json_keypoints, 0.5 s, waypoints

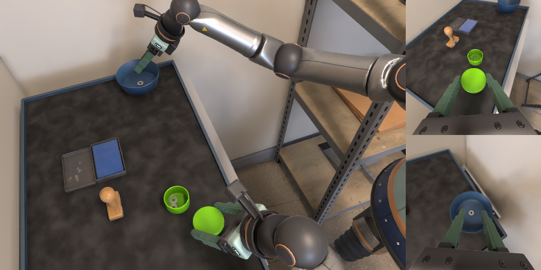R 520 -669 81, 51 -35 -78, -56 -83 0, 38. L 502 -175 72, 37 -60 -71, -85 -52 0, 59. Camera 568 70 665, -16 -59 -79, -94 33 -5
{"right": {"points": [459.0, -626.4, 175.2, 536.6, -644.8, 81.1, 504.2, -692.3, 81.2]}, "left": {"points": [457.4, -103.5, 157.0, 467.8, -196.0, 71.6, 535.2, -154.9, 71.8]}}

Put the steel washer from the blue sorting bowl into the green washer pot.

{"right": {"points": [470.2, -630.5, 146.1, 544.5, -653.8, 52.0, 518.9, -691.5, 52.2]}, "left": {"points": [457.3, -103.5, 156.9, 471.8, -193.5, 71.5, 531.1, -157.3, 71.7]}}
